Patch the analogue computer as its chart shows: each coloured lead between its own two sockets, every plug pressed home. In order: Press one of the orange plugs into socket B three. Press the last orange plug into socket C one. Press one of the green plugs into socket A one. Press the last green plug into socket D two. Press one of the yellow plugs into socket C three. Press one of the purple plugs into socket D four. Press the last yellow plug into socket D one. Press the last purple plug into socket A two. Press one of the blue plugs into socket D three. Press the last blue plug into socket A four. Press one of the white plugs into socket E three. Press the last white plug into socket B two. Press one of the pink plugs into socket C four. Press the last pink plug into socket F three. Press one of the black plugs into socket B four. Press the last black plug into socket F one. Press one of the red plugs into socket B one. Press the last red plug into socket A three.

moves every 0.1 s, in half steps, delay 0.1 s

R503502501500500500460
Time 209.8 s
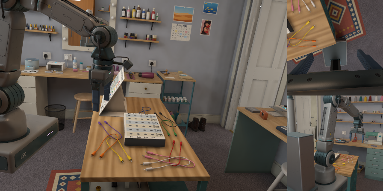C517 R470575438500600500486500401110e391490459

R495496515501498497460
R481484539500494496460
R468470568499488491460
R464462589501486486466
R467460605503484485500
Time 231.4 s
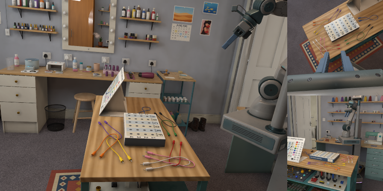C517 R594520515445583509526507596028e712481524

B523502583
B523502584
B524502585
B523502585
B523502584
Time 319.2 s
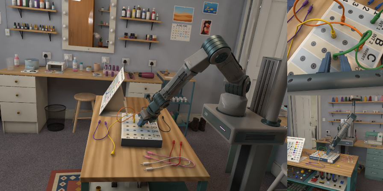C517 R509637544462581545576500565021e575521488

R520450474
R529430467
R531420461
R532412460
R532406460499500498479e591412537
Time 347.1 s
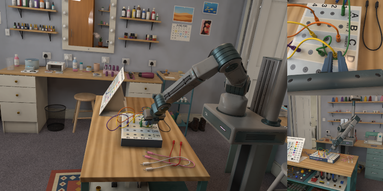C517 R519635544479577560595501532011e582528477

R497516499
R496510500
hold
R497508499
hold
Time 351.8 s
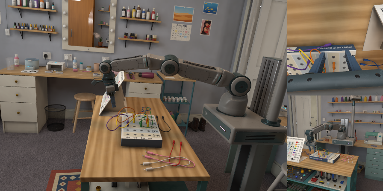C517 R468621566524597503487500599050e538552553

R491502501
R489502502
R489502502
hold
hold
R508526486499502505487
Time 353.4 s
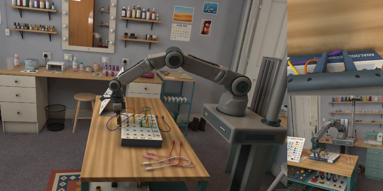C517 R478646559514599501492500600037e540541546

R496532500
R496528500
R496524500
R496514500
hold
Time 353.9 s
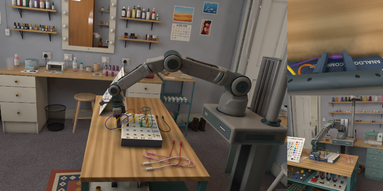C517 R478651559514599501492500600037e539545546

R497508499500500500463
hold
hold
hold
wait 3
R488506500
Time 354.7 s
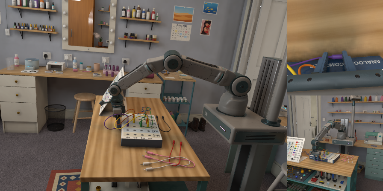C517 R478651559514599501492500600035e539545546

R480504498
R471504498
R466504497
R466504497
R468504498
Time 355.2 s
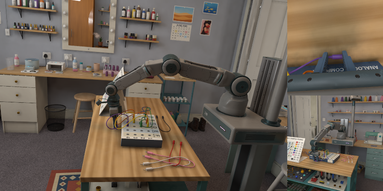C517 R471651559514599501492500600035e538552547

R478504499
hold
hold
hold
hold
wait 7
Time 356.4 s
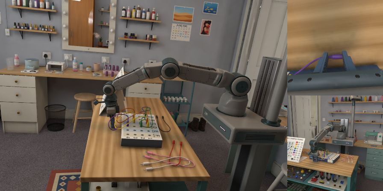C517 R469651559514599501492500600035e537555547

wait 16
R492504502501500502500
R480504509501494509500
R465502519498486517500
R456502524497482523500
R452502526496480525500
R452502526495480526500
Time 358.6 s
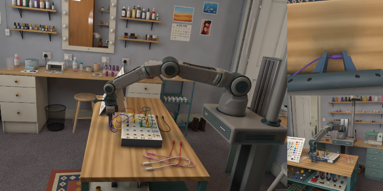C517 R463651563501600500482500598035e538553551

R452502526493480527500
R458502523493484523500
R466502518494486517510
R477502509497492511507
hold
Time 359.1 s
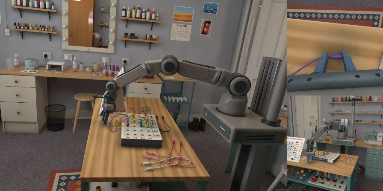C517 R453651568481598493466500594045e538552559

hold
R496502500
R497486502
R497466499
R497452499
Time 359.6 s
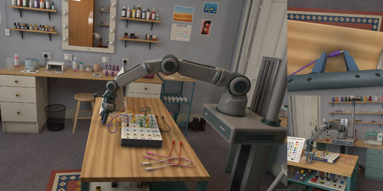C517 R453648568480598493466500594042e539549559

R497452499e512444493
R496458500e512450493
R497466499
R496482500
R496498500
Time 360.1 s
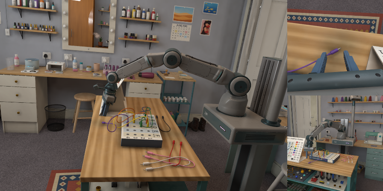C517 R453636568480598493466499594042e541541557

hold
hold
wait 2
R497504499
hold
hold
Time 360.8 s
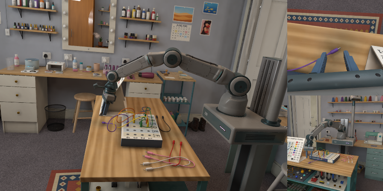C517 R453636568480598493466500594042e541541557

R496504500
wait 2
R501484497503486494479
R503468494505472488500
R504470491509458483500
R507486491513448479500
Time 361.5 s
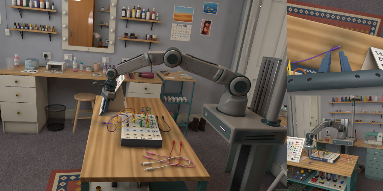C517 R454630567488599494449499586021e540543557

R506498490517442478500
R504500491520440479500
R505502492522440482500
R503506494524440486500
R500506496525440488500
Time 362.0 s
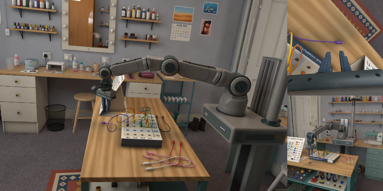C517 R457630565505599511411499546021e538552551

R499506494526440489500
R496506493528442493500
R496504493528442497500
R495506491528440500500
R495510491527440503517
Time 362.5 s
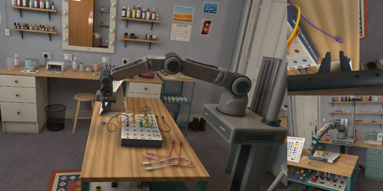C517 R458630563496593537400500491021e540544540

R494518490526442505500
R494524490526446508500
R495536491518460508500
R495542491510474506500
R495532496505488501500
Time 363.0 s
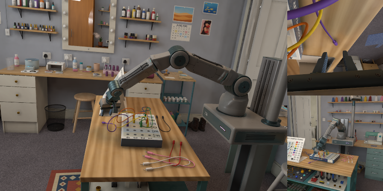C517 R458637561473584548413500451038e543538529

R495514499503496501500
R496504500
hold
R495506503499498498490
R489516516494488497500
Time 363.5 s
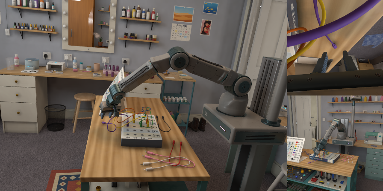C517 R457638561472583548414500449033e543539529

R482528532489480493500
R479538535489478493500
R482544525491482493500
R492546510495490496500
R497542502
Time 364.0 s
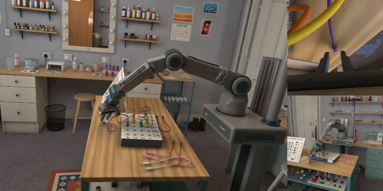C517 R454648568470588536423500436028e540544542

R497534499
R496522498
R497514499
hold
hold
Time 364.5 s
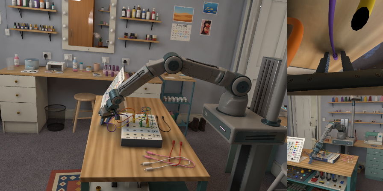C517 R454652567470588536423500436028e539547542

R496506500500500500472
hold
hold
hold
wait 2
R503478501498500497500
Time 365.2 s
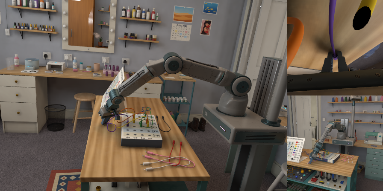C517 R454652568470588536423500436011e539547542

R508444502495502496500
R515410505491504493500
R520394507490506492500e537398523
R520384507489506490500
R524382505489506490500
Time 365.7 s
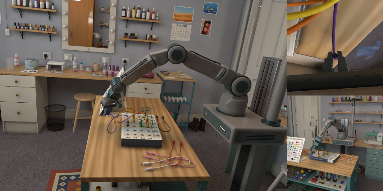C517 R458631569475591532421500438011e545528547

R529382506487508489500
R537384511483508487500
R551392516475512482500
R569404519468518477500
R588430523456522473500
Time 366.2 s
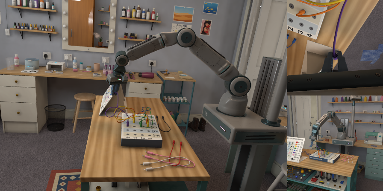C517 R469600571488598517416499446011e557509558

R600454525448524470500
R605478524443524471500
R604498523443524473500
R593524520445524477500
R576548518449522481500
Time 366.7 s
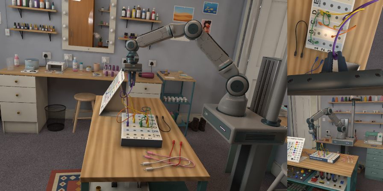C517 R494591577509597476407499464011e567503575

R551572512460518487500
R526586505472512491500
R509592499481508495500e489538537
R500592500487506498500
R497582499492504498500
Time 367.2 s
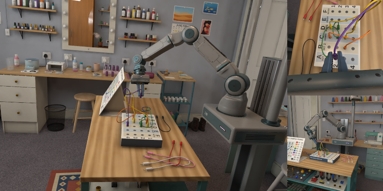C517 R507612579513581443402500478011e565515593

R497564499495504499500
R497538499
hold
R498502501500500500500
hold
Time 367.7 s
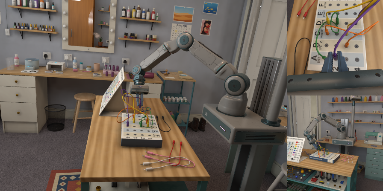C517 R507622579512579440402500481011e563521595

hold
hold
R497504499
R497512499500500500508
R500528496
R500538493499500498500
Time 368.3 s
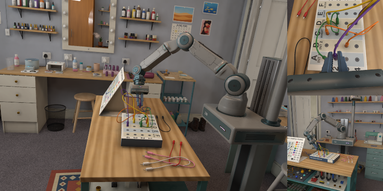C517 R507624579512579440402500481011e563522596

R498540492
R497536495
R499528498
R500520500
R498514501
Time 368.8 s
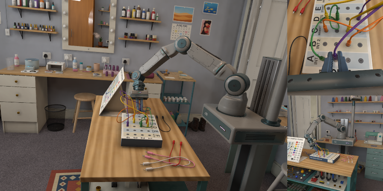C517 R507632578512579440402501481012e561527597

R497512499
R497512499
R497512499
R497510499
R497508502
